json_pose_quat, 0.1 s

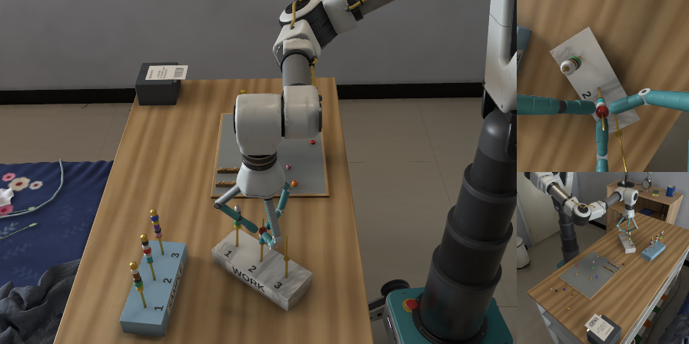R 503 104 905, -1 0 -100, -97 26 1, 18, tips 0 -16 167, 13 8 168, -13 7 168. Base. Camera 552 836 1729, -4 -75 -66, -100 9 -4
{"arm": {"position": [0.503, 0.104, 0.905], "rotation": [0.002, 0.610, -0.792, -0.003], "gripper": 0.018, "thumb": [0.000, -0.016, 0.167], "index": [0.013, 0.008, 0.168], "middle": [-0.013, 0.007, 0.168]}, "base": [0.000, 0.000, 0.000]}

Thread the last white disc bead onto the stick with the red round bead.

{"arm": {"gripper": 0.023, "thumb": [0.000, -0.018, 0.167], "index": [0.015, 0.009, 0.168], "middle": [-0.016, 0.009, 0.168]}}
